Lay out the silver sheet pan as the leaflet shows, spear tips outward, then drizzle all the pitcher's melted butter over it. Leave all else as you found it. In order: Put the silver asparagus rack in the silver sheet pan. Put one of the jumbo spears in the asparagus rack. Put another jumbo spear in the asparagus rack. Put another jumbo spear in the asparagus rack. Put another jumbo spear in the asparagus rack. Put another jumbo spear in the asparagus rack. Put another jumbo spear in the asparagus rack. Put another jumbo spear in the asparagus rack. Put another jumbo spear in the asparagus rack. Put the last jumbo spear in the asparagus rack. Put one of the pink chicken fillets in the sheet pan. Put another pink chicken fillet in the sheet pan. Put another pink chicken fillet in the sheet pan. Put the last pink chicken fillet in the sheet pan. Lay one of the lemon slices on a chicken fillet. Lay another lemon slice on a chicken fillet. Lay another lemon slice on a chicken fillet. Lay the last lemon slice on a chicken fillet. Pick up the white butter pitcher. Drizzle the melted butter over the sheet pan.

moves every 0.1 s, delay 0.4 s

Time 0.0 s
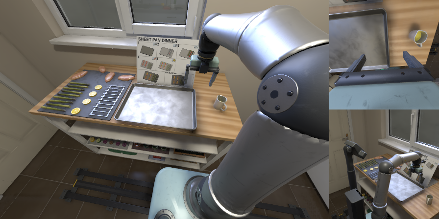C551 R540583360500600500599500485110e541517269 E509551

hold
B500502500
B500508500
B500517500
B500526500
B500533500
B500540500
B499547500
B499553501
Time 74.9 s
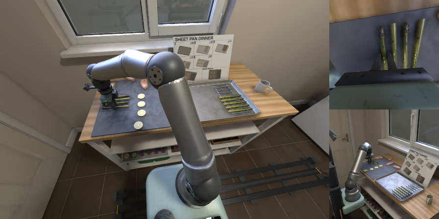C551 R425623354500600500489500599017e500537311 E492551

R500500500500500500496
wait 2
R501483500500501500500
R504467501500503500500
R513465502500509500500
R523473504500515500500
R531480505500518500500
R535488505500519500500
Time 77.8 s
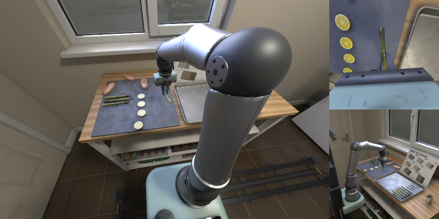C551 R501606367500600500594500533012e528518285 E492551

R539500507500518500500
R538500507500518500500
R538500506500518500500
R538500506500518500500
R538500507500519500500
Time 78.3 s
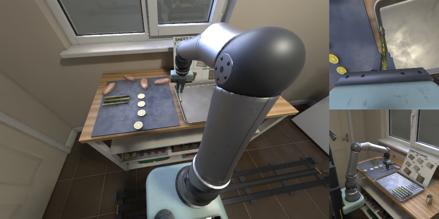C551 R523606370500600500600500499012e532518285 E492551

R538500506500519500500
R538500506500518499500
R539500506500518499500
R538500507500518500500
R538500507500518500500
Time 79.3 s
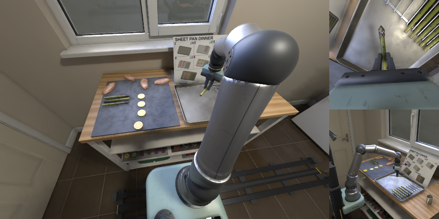C551 R565606378500600500575500434012e540522294 E492551

R537507506500518500500
R536510506500518500500e518512516
R535513506500518500500
R532515505501517500500
R526516504501515500500
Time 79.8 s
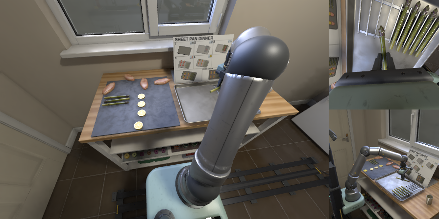C551 R586607381500600500548500412012e546526303 E492551

R515510502500509499500
R505503501
hold
hold
R499510501
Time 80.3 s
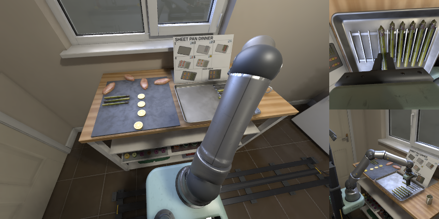C551 R604615384500600500517500402012e555533311 E492551

R499518502
R499517502
R500510500
hold
R500501500500500501510
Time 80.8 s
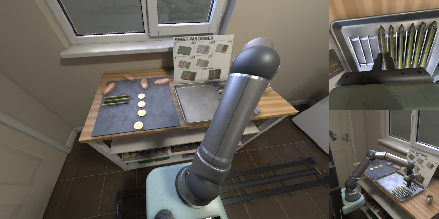C551 R605617385501600500515500401012e555534313 E492551

R500500500500500501507
R500500500500500500500
hold
hold
hold
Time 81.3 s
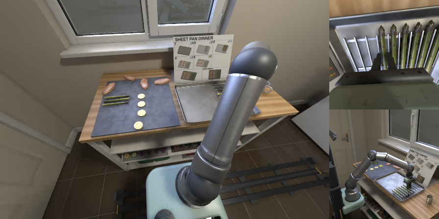C551 R605622385500600500515500401023e556536314 E492551

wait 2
R499482499
R495465499
R480461497
R464469496500500500503
R453479494
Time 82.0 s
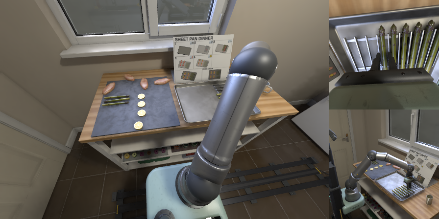C551 R605622385500600500515500401019e556536314 E492551

R449490493
R447497493
R446499493
R446500493
R446500493
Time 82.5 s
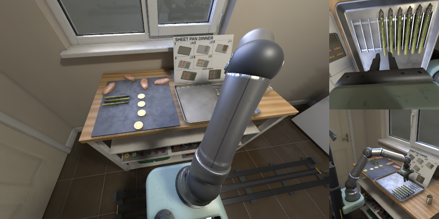C551 R591605383500600501515501401022e547528305 E492551

R446500494
R447500493
R447500493
R447500493
R446500493
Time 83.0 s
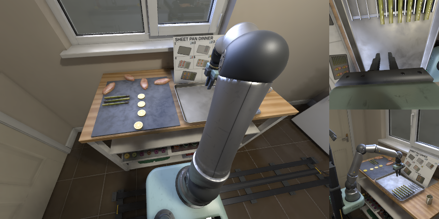C551 R561605379500600501515501401022e537522295 E492551

R446499493
R447500493
R447500493
R447500493
R446500494
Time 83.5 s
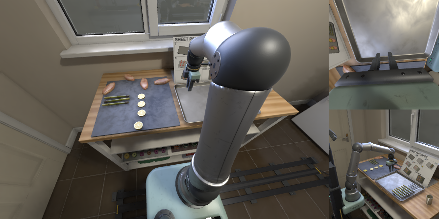C551 R532604375500600501515501401022e530519288 E492551

R446500494
R447500493
R447500493
R446500493
R446501493
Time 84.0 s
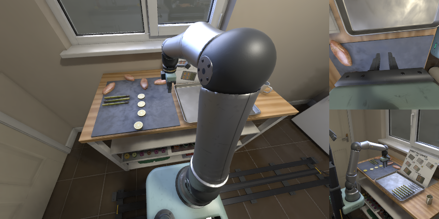C551 R502604371500600501515500401022e524519287 E492551

R447500493
R447500493
R446500493
R446501493
R447502493
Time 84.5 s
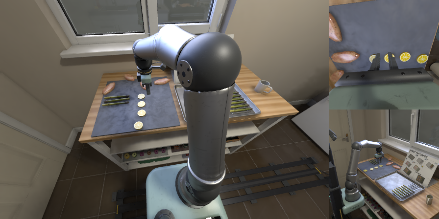C551 R472604367500600500515500401022e516522291 E492551

R447503493
R448506494
R456510494
R466511495
R482507498
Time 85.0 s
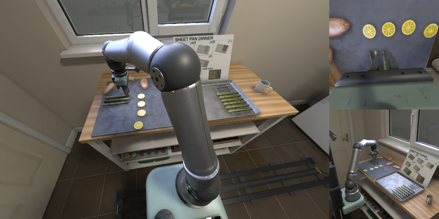C551 R443605363500600500515500401022e503528298 E492551

R494503500
hold
hold
R504513501
R506526502e503502506
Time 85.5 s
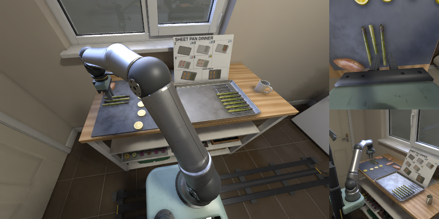C551 R422609360500600500515500401022e490536302 E492551

R504529502
R502524501
R500517500
R500510500
R500505499
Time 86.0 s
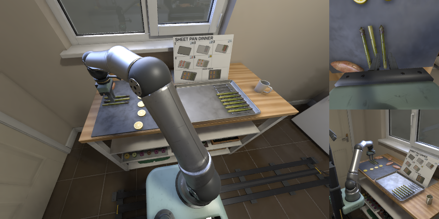C551 R423615361500600500515500401022e491537303 E492551

hold
hold
R500500500500500500495
hold
R500500500500500500495
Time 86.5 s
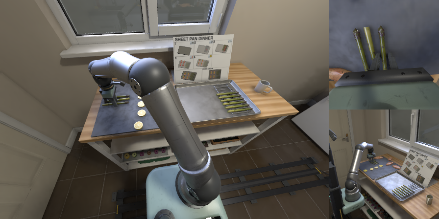C551 R423623361500600500515500401022e490538305 E492551

hold
R500500500500500500496
hold
hold
R500500501500500500505
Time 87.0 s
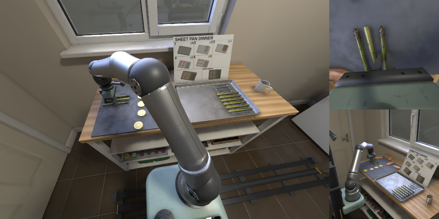C551 R423623361500600500515500401013e490538305 E492551

hold
R500500500
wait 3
R501482500
R506465501
R521461503
R536469506
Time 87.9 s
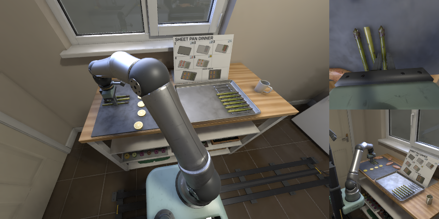C551 R423623361500600500515500401012e490538305 E492551

R547480508
R551491509
R553497509
R553499508
R553500509
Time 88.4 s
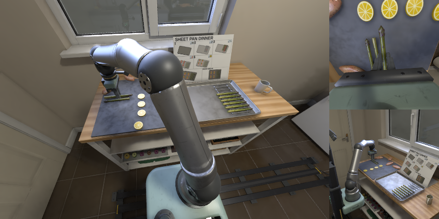C551 R435607363500600501515501401012e497532301 E492551

R554500509
R553500509
R553500508
R554500509
R553500509
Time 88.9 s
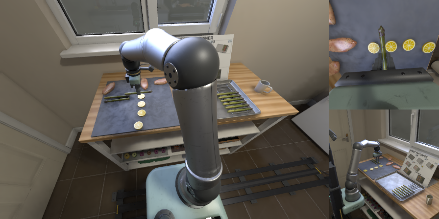C551 R464606368500600500515500401012e511524295 E492551

R553500509
R553500509
R553499509
R553500509
R553500509
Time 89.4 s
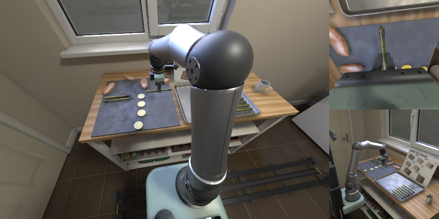C551 R494606373500600500515500401012e521521291 E492551

R553500509
R553500508
R553500508
R553500509
R553500510
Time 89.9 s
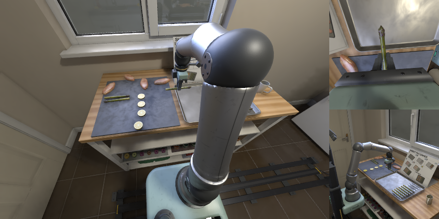C551 R523606378500600500515500401012e528520291 E492551

R553500509
R553500508
R553500509e520509516
R553501509
R553503509
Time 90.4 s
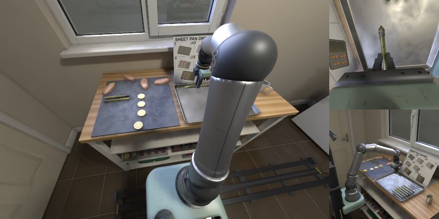C551 R552606383500600500515500401012e534522296 E492551

R552506509
R552511509
R549515508
R541518507
R531517505
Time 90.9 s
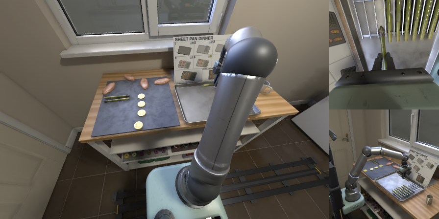C551 R582607388500600500515500401012e544528306 E492551

R517510503
R505503501
R500500500
hold
R500502500
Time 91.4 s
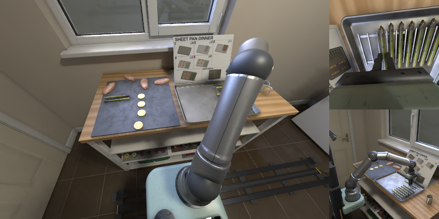C551 R604615391500600500515500401012e556537316 E492551

R499509500
R499516501
R499516501
R499510501
R499504500
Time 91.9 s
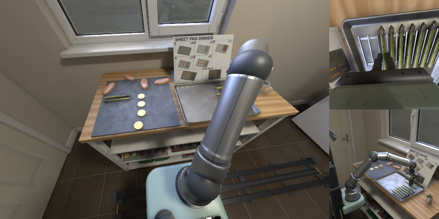C551 R604616392500600500515500401012e557538317 E492551

R500501500500500500510
R501500500500500500507
hold
hold
hold
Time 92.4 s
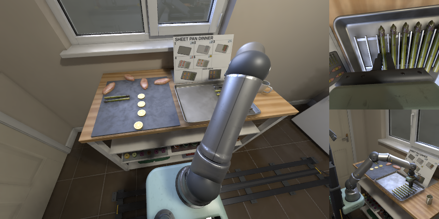C551 R604622392500600500515500401012e557539318 E492551

hold
R498482500
R494464499
R480461497
R464470495499499500503
R453480494
R449490494
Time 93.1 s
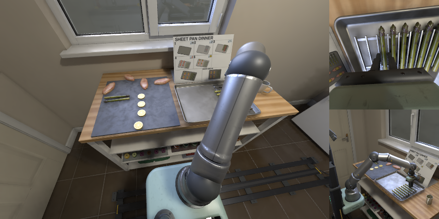C551 R604619392500600500515500401019e557539317 E492551

R447497493
R446499493
R446499493
R446500493
R447500493500499501500
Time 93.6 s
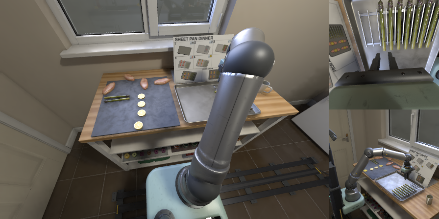C551 R584605389500600500516500401022e546530309 E492551

R447500493
R447500493
R446500493500500500500
R446500493
R447500493
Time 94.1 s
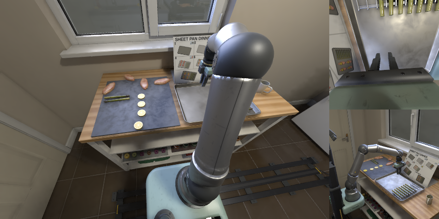C551 R554604385500600500516500401022e536524299 E492551

R447500494
R447500493500499500500
R446500493
R446500493
R446500493
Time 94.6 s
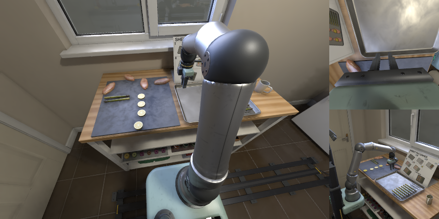C551 R525604381500600500516500401022e528522294 E492551

R447500493
R447500494
R446501493
R446500493
R446500493500499500500
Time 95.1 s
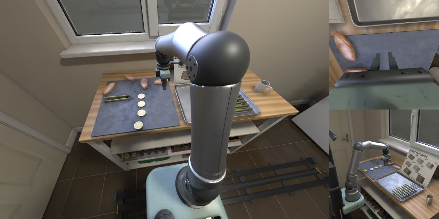C551 R495604377501600500517500402022e521522294 E492551

R447500494e482510512
R447500493
R447501493
R446502493
R446503494500499501500
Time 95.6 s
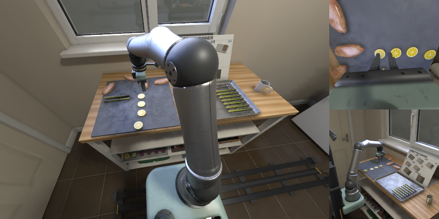C551 R465604374501600500518500402022e510526298 E492551

R448506493
R456510494
R467511496
R482507498
hold
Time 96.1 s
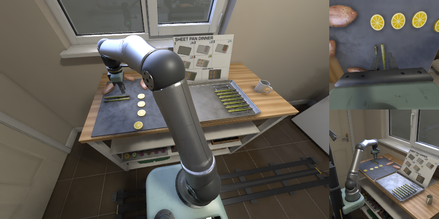C551 R435605370500600500519500402022e497534304 E492551

R500500500
hold
R500502500
R503513502
R505525503500501500500
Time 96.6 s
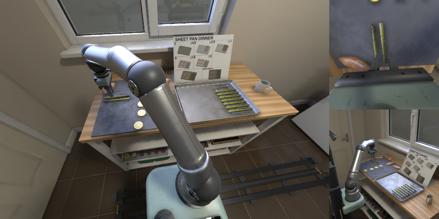C551 R421609368500600500519500402022e487541307 E492551

R504528503
R501524501
R500517500
R500511500
hold
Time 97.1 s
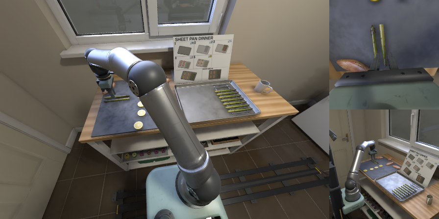C551 R422615368500600500518500402022e488541308 E492551

hold
R500500500500500500495
hold
R500500500500500500495
hold
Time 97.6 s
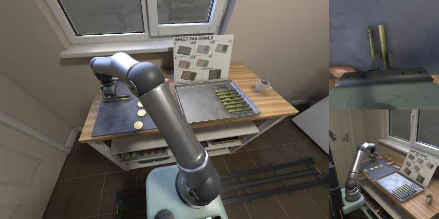C551 R422623369500600500518500402022e487543309 E492551

R500500500500500500496
hold
R500500500500500500496
hold
hold
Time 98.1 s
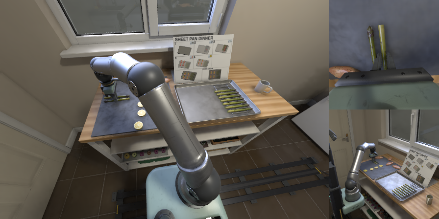C551 R422623369500600500518500402014e487543309 E492551

R501483500500499500500
R504467500500496500500
R513465501500490500500
R523472504500485500500
R531481505500482500500
R536488506500481500500
R538494506499482499500
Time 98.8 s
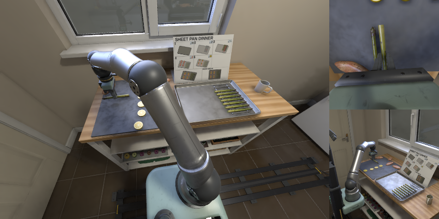C551 R423614369500600500523500403012e488541308 E492551

R538496506500482499500
R538498507500482500500
R538499507500482500500
R538501506500482500500
R538500506500481500500
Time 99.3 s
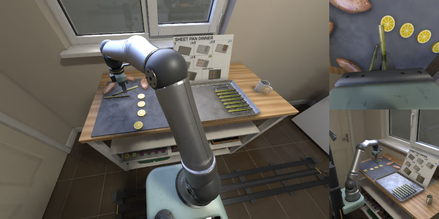C551 R442606372500600500554500416012e500533305 E492551

R539500506499481499500
R539500506500482499500
R538500507500482500500
R538499507500482500500
R539500506500482500500
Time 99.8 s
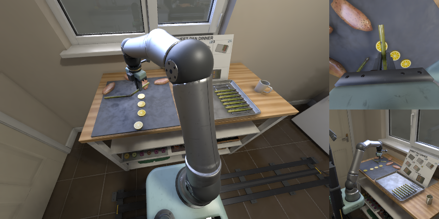C551 R463606375500600500580501440012e512528302 E492551

R539499506500482500500
R538500507500481499500e517497499
R538500506500481499500
R539500506500482500500
R538500506500482500500
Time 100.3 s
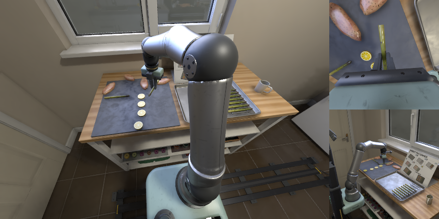C551 R484606379499600500596501471012e521524300 E492551

R538500506500482500500
R538500506500482499500
R538500507500482499500
R538500507500482500500
R539500506500481500500
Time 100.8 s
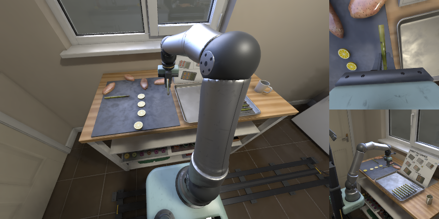C551 R505606382500600500600500506012e529523298 E492551

R538500506500481500500
R538500506500482500500
R539500507500482499500
R538500507500482499500
R538500506500482500500
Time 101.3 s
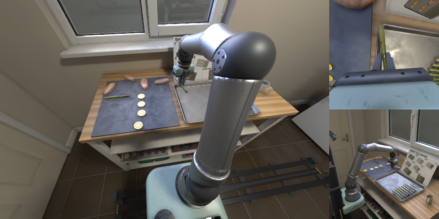C551 R527606386500600500591500541012e536523299 E492551

R539500506500481500500
R538500506500481500500
R538500506500482500500
R538500507500482499500
R538500507500482499500
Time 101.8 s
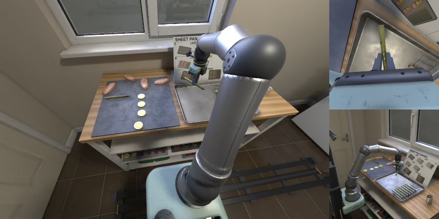C551 R548606390500600500572500570012e543525301 E492551

R538501506500482500500
R539502506500482500500
R538503506500482500500
R537505506500481500500
R538507506501481500500
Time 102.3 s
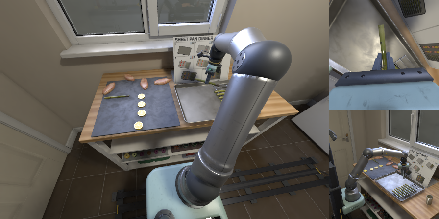C551 R569606393500600500543500590012e552529305 E492551

R537510507500482500500
R535513506500482500500
R531516506500483499500
R526515504501486499500
R515510503501492500500
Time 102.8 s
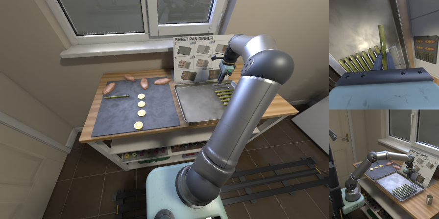C551 R590609397500600500509500600012e563536310 E492551

hold
hold
hold
R499509500
R498518500
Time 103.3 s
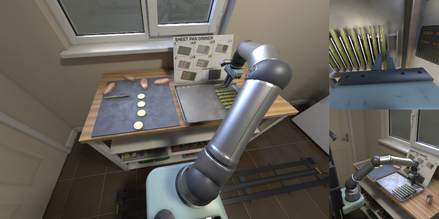C551 R603615399500600500485500599012e572543315 E492551

R499517500
R500510500500499500500
R500505500
R500501500500500500510
R500499500500500500507
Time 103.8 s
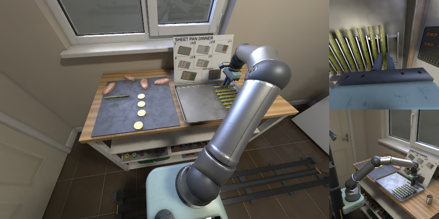C551 R603620399500600500485500599012e572544315 E492551

hold
hold
hold
hold
R499483500
